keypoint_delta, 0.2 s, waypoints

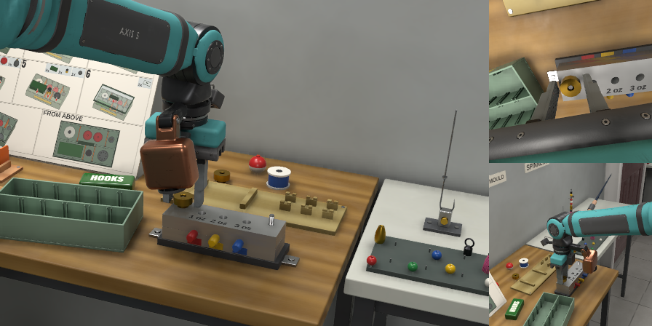R -62 511 1083, 0 100 0, 97 0 -23, 38. Camera 581, 2 39 92, 100 -6 0

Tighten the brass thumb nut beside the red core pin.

R500500500498499484501499515
